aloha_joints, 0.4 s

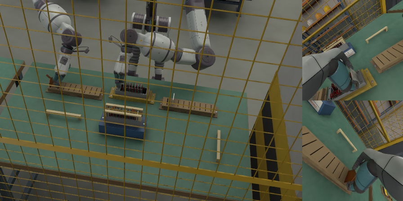R joints 75 72 -77 121 29 -72 55, 622 -414 66, 0 -35 -94, 100 -2 0, 29, tips 21 24 153, 22 91 154, 9 55 88. L joints 66 21 -65 119 19 -103 70, 597 -76 101, 0 0 -100, -100 1 0, 29, tips 22 -24 153, 22 -91 155, 9 -55 80. Torso joints 510. Base. Camera 2002 209 1420, -70 -5 -71, -14 99 6
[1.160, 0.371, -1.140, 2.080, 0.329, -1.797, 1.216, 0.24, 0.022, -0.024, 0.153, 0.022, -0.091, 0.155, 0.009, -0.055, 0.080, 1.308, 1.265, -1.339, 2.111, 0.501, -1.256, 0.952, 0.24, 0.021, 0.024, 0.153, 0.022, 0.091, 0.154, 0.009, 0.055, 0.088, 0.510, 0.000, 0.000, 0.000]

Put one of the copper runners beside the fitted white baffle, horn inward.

[1.133, 0.378, -1.155, 2.063, 0.300, -1.759, 1.220, 0.12, 0.022, -0.030, 0.152, 0.023, -0.085, 0.154, 0.009, -0.055, 0.080, 1.309, 1.265, -1.339, 2.111, 0.501, -1.256, 0.952, 0.12, 0.022, 0.031, 0.152, 0.023, 0.085, 0.154, 0.009, 0.055, 0.083, 0.510, 0.000, 0.000, 0.000]
